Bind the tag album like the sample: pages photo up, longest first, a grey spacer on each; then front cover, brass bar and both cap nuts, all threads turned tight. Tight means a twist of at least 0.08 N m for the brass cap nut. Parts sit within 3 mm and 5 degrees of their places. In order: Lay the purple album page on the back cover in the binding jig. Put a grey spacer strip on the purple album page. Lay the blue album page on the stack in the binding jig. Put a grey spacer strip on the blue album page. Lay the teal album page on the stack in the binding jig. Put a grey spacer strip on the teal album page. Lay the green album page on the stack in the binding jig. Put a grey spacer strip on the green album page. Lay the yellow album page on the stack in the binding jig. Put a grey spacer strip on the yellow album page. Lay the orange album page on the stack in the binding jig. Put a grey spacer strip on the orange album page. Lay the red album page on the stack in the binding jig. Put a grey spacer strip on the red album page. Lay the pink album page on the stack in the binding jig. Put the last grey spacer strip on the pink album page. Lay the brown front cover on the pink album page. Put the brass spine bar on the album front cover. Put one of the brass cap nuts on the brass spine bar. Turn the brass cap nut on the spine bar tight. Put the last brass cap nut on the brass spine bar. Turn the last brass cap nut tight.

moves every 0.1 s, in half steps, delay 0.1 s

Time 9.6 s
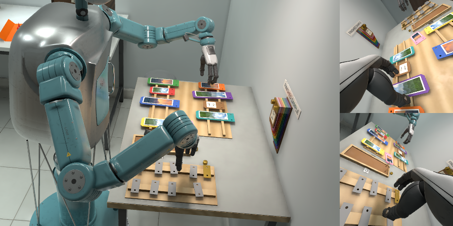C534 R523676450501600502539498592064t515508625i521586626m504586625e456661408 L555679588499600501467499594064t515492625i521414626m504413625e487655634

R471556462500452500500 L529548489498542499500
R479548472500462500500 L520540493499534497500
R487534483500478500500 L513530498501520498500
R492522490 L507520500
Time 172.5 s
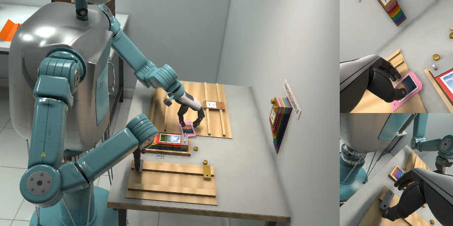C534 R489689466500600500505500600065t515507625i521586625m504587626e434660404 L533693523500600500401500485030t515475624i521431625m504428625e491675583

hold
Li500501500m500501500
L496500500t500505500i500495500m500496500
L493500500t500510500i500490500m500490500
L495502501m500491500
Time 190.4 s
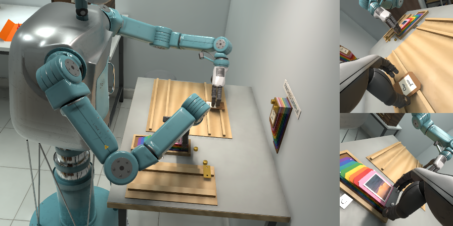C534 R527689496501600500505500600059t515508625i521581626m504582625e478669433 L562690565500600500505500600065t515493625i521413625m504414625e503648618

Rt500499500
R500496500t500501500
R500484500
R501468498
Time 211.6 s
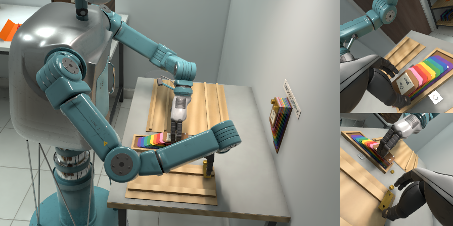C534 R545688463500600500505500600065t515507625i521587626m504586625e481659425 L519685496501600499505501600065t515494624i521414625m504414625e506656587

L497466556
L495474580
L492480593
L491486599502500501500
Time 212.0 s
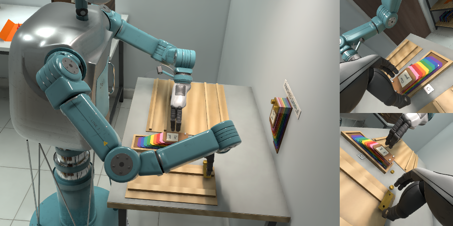C534 R545688463500600500505500600065t515507625i521587626m504586625e481659425 L518678507501600498505501600065t515493624i521414625m504414625e506654597

L493490600
L493494600
L492496602
L492496602
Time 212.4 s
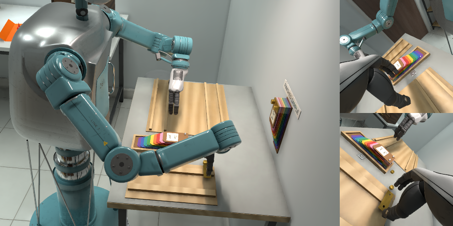C534 R545688463500600500505500600065t515507625i521587626m504586625e481659425 L516675528501600499504501600065t515493624i521414625m504414625e501654616

L493494600
L495496596
L493496591e446470573
L494498578502502501500e454470559
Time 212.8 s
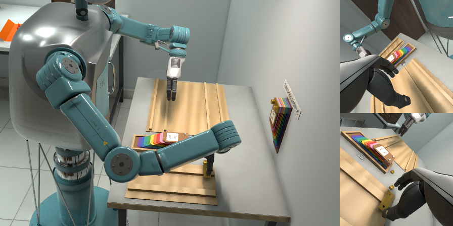C534 R545688463500600500505500600065t515507625i521587626m504586625e481659425 L515674550501600499505501600065t515493624i521414625m504414625e490650635

L495502560
L499510534
L500514516
L501510505502500501500
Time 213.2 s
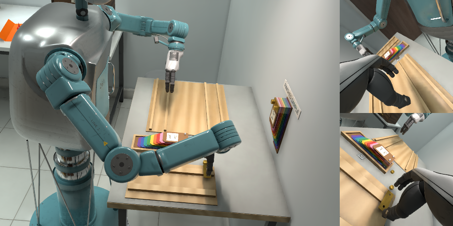C534 R545688463500600500505500600065t515507625i521587626m504586625e481659425 L514675563501600499505501600065t515493624i521414625m504414625e481646645

hold
hold
hold
R500512500t500503500i500496500m500495500
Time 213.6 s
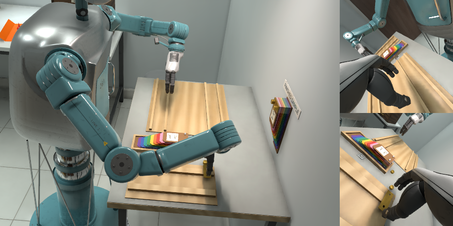C534 R545688463500600500505500600065t515507625i521587626m504586625e481659425 L514676564500600500506500600065t515493624i521414625m504414625e481646645

R500524500
R500524500t500503500m500495500
R500518500t500503500i500496500m500497500
R500514500t500503500
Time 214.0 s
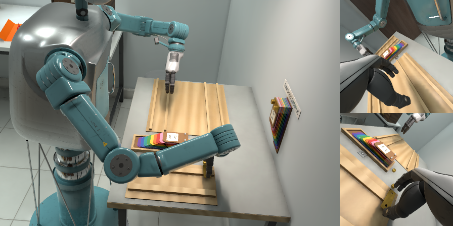C534 R545692463500600500505500600058t515509625i521583626m504582625e480660425 L514676564500600500506500600065t515493624i521414625m504414625e481646645

R500512500t500503500
R500508500t500501500m500499500
R500506500t500505499i500496499m500497499
Rt500499500i500499500m499500500
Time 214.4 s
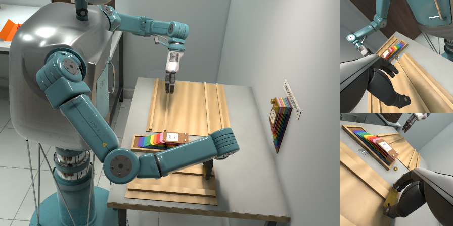C534 R545694463500600500505500600053t515512625i521580626m504580625e480661425 L514676564500600500506500600065t515493624i521414625m504414625e481646645

Rt500503500i500497500m500499500
Rt500505500i500496500m500498500
hold
Rt500506499i500495499m500496499
R500500500t500507499i500495499m500496500
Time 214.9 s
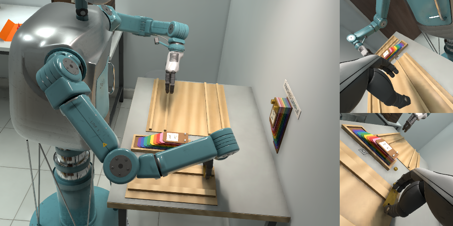C534 R545694463500600500505500600047t515516625i521577625m504578625e480661425 L514676564500600500505500600065t515493624i521414625m504414625e481646645

R500498500499500502500t500507499i500495499m500496500
R498494499
R500490500i500497500
R500484500
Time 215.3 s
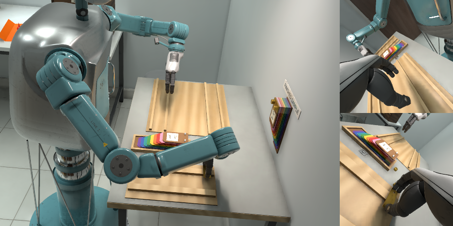C534 R545694463500600500505500600042t515518624i521574625m504576625e480661425 L514676564500600500506500600065t515493624i521414625m504414625e481646645

R500482500
hold
R500496500
hold
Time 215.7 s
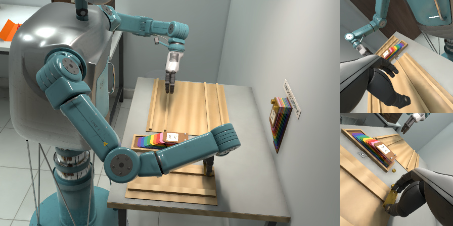C534 R545691463500600500505500600042t515518624i521574625m504576625e481660425 L514676564500600500505500600065t515493624i521414625m504414625e481646645

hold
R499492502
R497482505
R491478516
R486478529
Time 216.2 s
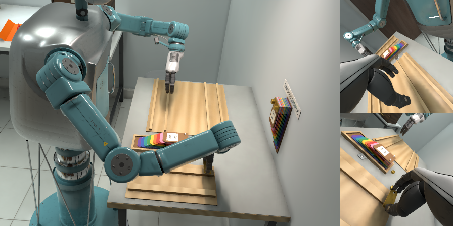C534 R544688464500600500505500600042t515518624i521574625m504576625e481659425 L514676564500600500505500600065t515493624i521414625m504414625e481646645

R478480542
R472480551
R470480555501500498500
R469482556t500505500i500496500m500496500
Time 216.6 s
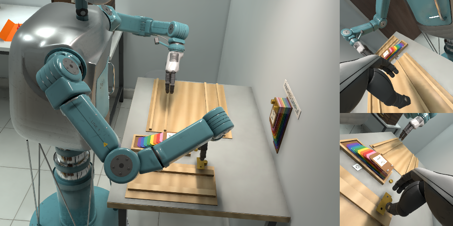C534 R539684473500600500505500600036t515522624i521572625m504574625e480660426 L514676564500600500505500600065t515493624i521414625m504414625e481646645

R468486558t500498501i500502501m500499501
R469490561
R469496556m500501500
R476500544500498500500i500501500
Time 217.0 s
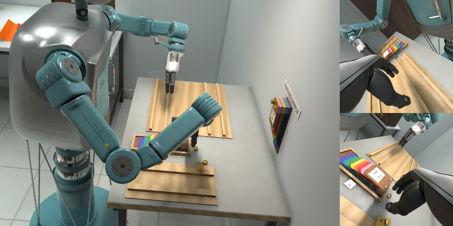C534 R533681486501600500505500600036t515522624i521573626m504573626e480663428 L514676564500600500505500600065t515493624i521414625m504414625e481646645

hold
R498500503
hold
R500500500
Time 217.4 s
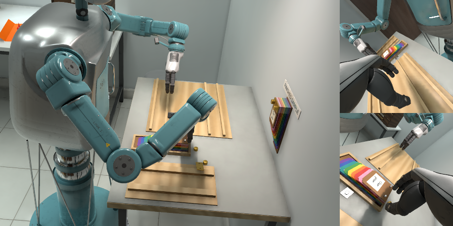C534 R530681490501600500504500600037t515521625i521573626m504573625e481664430 L514676564500600500506500600065t515493624i521414625m504414625e481646645

R502500497500498500500t500496500i500503500m500503500
R507500488500494500500t500491500i500509500m500509500
R513502473500488500500t500487500i500513500m500513500
R520504461500486500500
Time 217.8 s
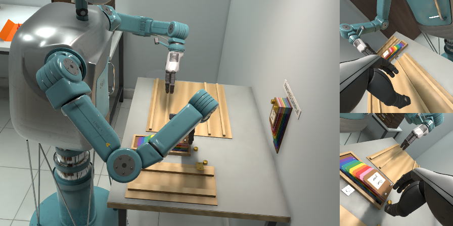C534 R531681488501600500501500600048t515515625i521579626m504579625e481664430 L514676564500600500506500600065t515493624i521414625m504414625e481646645

R527506451500486500500m500506500
R530514445500486500500t500497500
R528522444499486502500
R525526454499486502500
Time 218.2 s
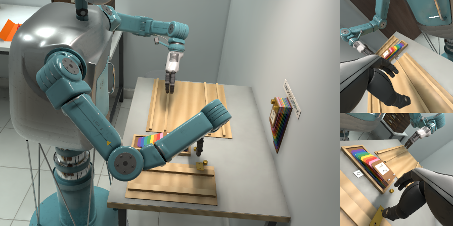C534 R537684478501600500490500600064t515507625i521586626m504587625e482661428 L514676564500600500505500600065t515493624i521414625m504414625e481646645

R517526466500486500500
R512520479500490500500
R507510488500494500500
R503504495498496499500
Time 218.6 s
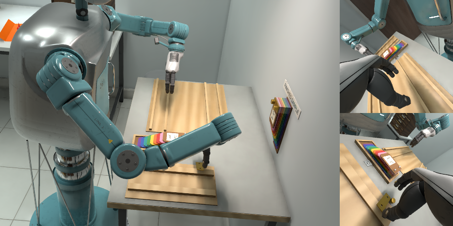C534 R540688471500600501482499598065t515507625i521586626m504587625e484659428 L514676564500600500505500600065t515493624i521414625m504414625e481646645

hold
hold
R499502506489510498500t500501500m500499500
R497506510478518499500
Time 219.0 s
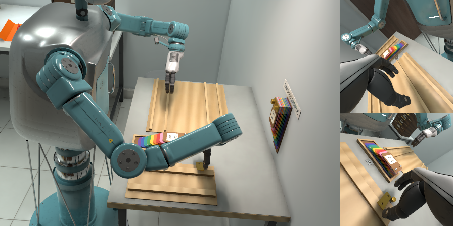C534 R541689470500600499481501598065t515507625i521586626m504587625e484659428 L514676564500600500505500600065t515493624i521414625m504414625e481646645

R496512511473520498500t500505500i500498500m500498500
R496514514473522498500t500502500m500498500
R499512513472522500500t500501500i500499500m500499500
R499506509474520501500t500504500i500497500m500497500
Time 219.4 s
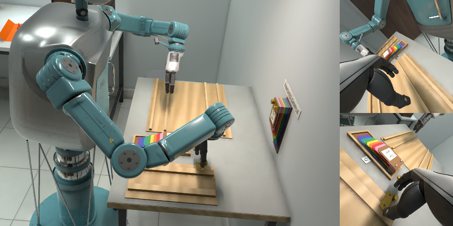C534 R540691472500598479497521598060t515509625i521585626m504585625e484659429 L514676564500600500505500600065t515493624i521414625m504414625e481646645

R500502504486512501500t500499500i500500499m500499500
R499500502496504500500t500504500i500497500m500498500
R500500500t500501500i500499500
Rt500504500i500497500
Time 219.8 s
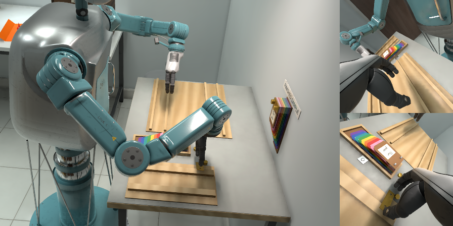C534 R540691473497595470504530595057t515511625i521583625m504583625e486659430 L514676564500600500506500600065t515493624i521414625m504414625e481646645

R500502500t500499500i500499500
R499510497500498500500
R499516495498498499500i500501500
R499516495
R500514496
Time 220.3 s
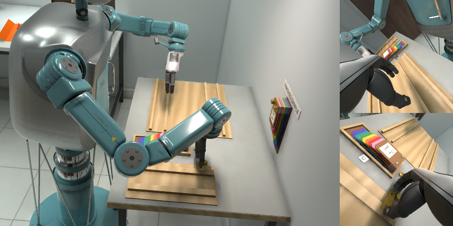C534 R540693472498595469503531595056t515512625i521582625m504583625e485659430 L514676564500600500506500600065t515493624i521414625m504414625e481646645

R499510497
R499506497
hold
hold
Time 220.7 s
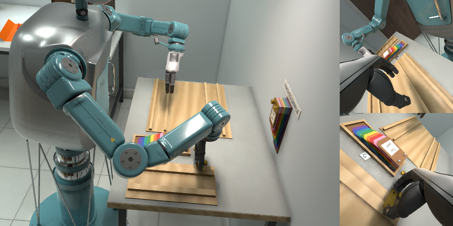C534 R540695472498595469503531595056t515511625i521582625m504583625e484660430 L514676564500600500505500600065t515493624i521414625m504414625e481646645

R500502500t500502500i500497500m500497500
Rt500503500i500498500m500499500
Rt500507499i500495500m500498499
Rt500508499i500495500m500497499
Rt500508499i500495500
R500502500t500497500i500501500m500500501
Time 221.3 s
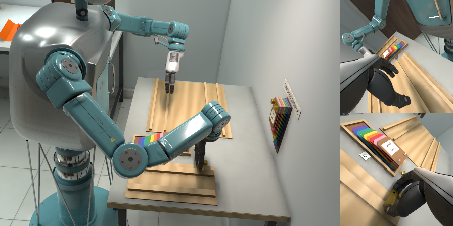C534 R540695472498595469503531595045t515518624i521577625m504579625e484660430 L514676564500600500505500600065t515493624i521414625m504414625e481646645

R501504498i500503500
R501506498t500494501
R499506497
Ri500503500
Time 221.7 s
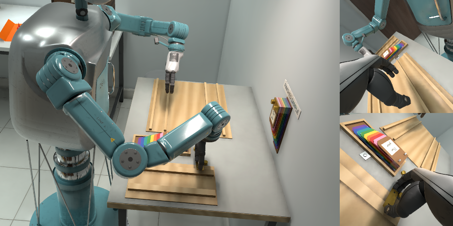C534 R540696472498595470503530595049t515514624i521577625m504579625e484660430 L514676564500600500505500600065t515493624i521414625m504414625e481646645

Ri500504501
Rt500504500i500499501m500498501
Rt500506499i500496500m500495500
Rt500505500i500496500
Ri500498500m500499500
Rt500506500i500497500m500499500
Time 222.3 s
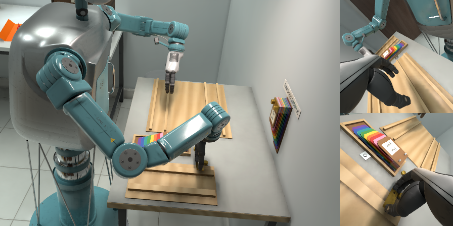C534 R540696472498595470503530595042t515518624i521574625m504576625e484660430 L514676564500600500505500600065t515493624i521414625m504414625e481646645

Rt501508499i500496500m500498500
R501506498i500496499m500498499
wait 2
R501504498
R500500500
R500498500
R500496500
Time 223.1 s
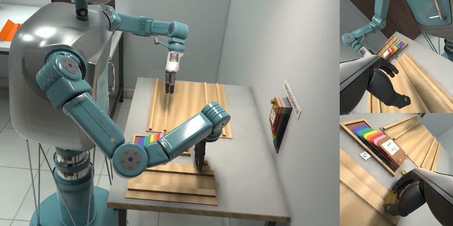C534 R540696472498595469503531595041t515518624i521574625m504576625e484660430 L514676564500600500505500600065t515493624i521414625m504414625e481646645

R500492500
R500488500
R500484500
R500482500
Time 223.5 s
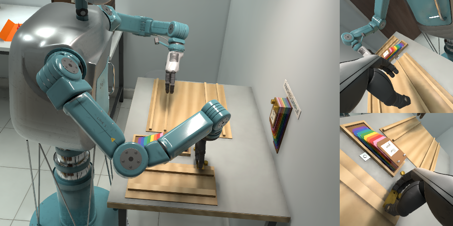C534 R540694472498595469503531595041t515518624i521574625m504576625e484660430 L514676564500600500506500600065t515493624i521414625m504414625e481646645

R500488500
hold
hold
R499494502505500499500
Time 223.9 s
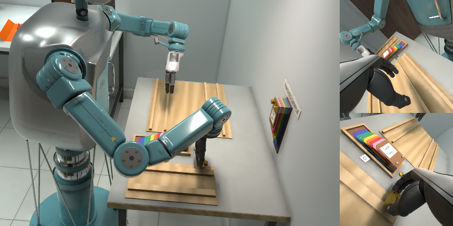C534 R539692472498595469503531595041t515518624i521574625m504576625e485659430 L514676564500600500505500600065t515493624i521414625m504414625e481646645

R498486503512500500500
R497480505513500501500
R495478509513500501500
R491474516513500501500
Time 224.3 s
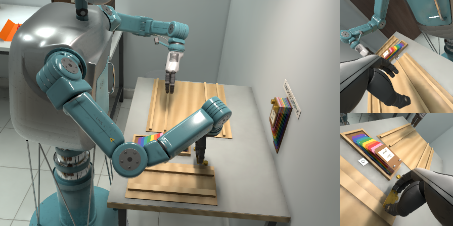C534 R539689473498597477503523597041t515518624i521574625m504576625e484659429 L514676564500600500505500600065t515493624i521414625m504414625e481646645

R488474521512500500500
R486478529512500500500
R483482534513500501500
R481486537514500499500
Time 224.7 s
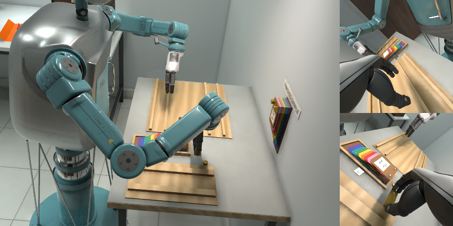C534 R536684478498599486503514599041t515518624i521574625m504576625e484659429 L514676564500600500505500600065t515493624i521414625m504414625e481646645

R480490539514498499500
R477494540513498501500
R480496539512500500500
R482500536509500501500
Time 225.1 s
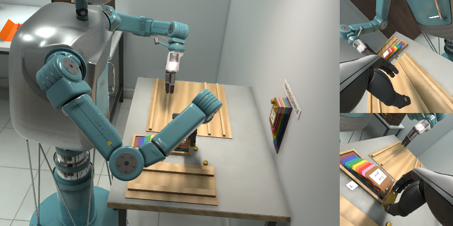C534 R532682487499600496503504600041t515518624i521574625m504576625e482662430 L514676564500600500505500600065t515493624i521414625m504414625e481646645

R484500532506500501500
R486500529
R488502525
R491506516
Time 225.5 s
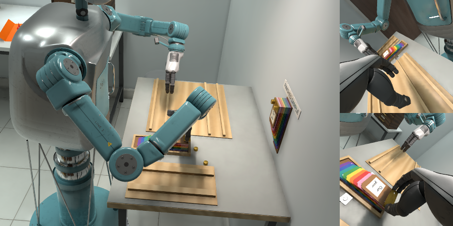C534 R528681494498600500503500600041t515518624i521574625m504576625e482665432 L514676564500600500505500600065t515493624i521414625m504414625e481646645

R495508509
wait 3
R500500500
R500502500
hold
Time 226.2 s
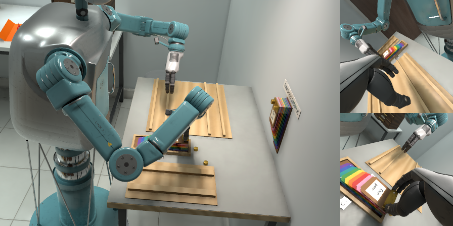C534 R527683496498600500503500600041t515518624i521574625m504576625e481666433 L514676564500600500506500600065t515493624i521414625m504414625e481646645

R500502500
R500502500
hold
hold
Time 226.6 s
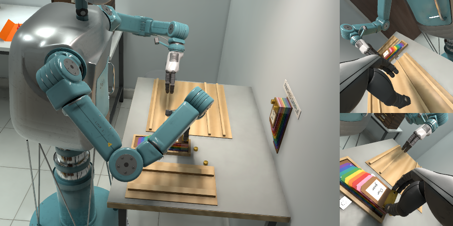C534 R527683496498600500503500600041t515518624i521574625m504576625e481666433 L514676564500600500505500600065t515493624i521414625m504414625e481646645

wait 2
R502502501
hold
R500504500
R500504500
R500504500
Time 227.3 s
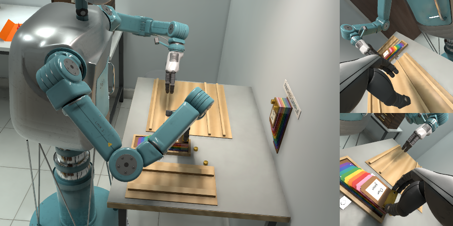C534 R527684496498600500503500600041t515518624i521574625m504576625e481666433 L514676564500600500505500600065t515493624i521414625m504414625e481646645

hold
hold
hold
R498502499
R498504499
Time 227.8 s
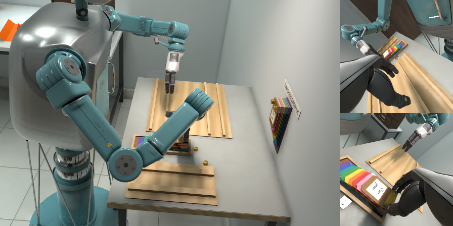C534 R527684496498600500503500600041t515518624i521574625m504576625e481667433 L514676564500600500505500600065t515493624i521414625m504414625e481646645

R500506500
R500506500m500498500
Rt500503499i500501500m500501500
Rt500495500i500508500m500507500
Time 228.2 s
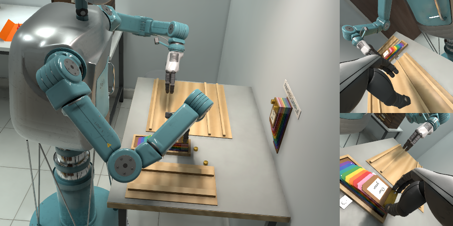C534 R527685496498600500503500600041t515518624i521574625m504576625e480667433 L514676564500600500506500600065t515493624i521414625m504414625e481646645

Rt500489500i500512500m500510500
Rt500488500i500511500m500509500
hold
hold
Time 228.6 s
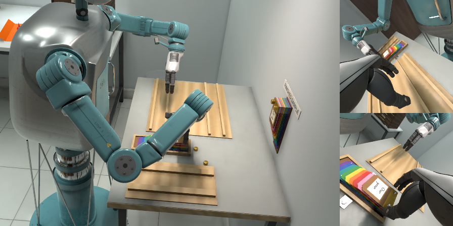C534 R527685496498600500503501600062t515509624i521585625m504586625e480667433 L514676564500600500505500600065t515493624i521414625m504414625e481646645

Rt500499500
R500496500
R500484500
R500470500
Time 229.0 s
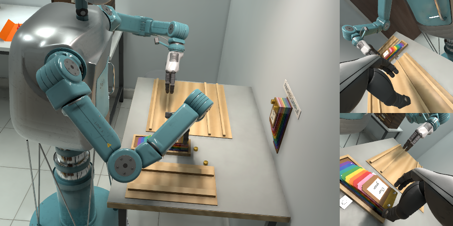C534 R527685496498600500503500600065t515507624i521586625m504587625e480667433 L514676564500600500505500600065t515493624i521414625m504414625e481646645

R500468500
R500476500
R500488500
hold
